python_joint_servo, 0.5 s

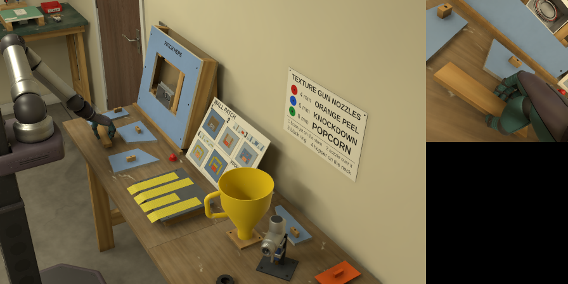R joints -84 69 -39 111 -8 -6 83, 411 285 25, 0 0 -100, 100 -7 0, 33, tips 16 22 124, 21 69 126, 4 69 125, -13 68 122, -28 65 109. Torso joints 835. Base. Camera -238 -1824 1334, 43 73 -53, 86 -50 1
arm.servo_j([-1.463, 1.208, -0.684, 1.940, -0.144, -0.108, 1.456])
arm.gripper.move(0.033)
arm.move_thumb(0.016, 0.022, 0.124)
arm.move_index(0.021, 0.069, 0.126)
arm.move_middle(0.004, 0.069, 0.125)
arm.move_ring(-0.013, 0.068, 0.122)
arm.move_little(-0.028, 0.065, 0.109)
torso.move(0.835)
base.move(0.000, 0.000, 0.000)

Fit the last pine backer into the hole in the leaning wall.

arm.servo_j([-1.465, 1.096, -0.702, 1.983, -0.174, -0.063, 1.414])
arm.gripper.move(0.018)
arm.move_thumb(0.017, 0.044, 0.119)
arm.move_index(0.021, 0.056, 0.123)
arm.move_middle(0.004, 0.063, 0.123)
arm.move_ring(-0.013, 0.064, 0.121)
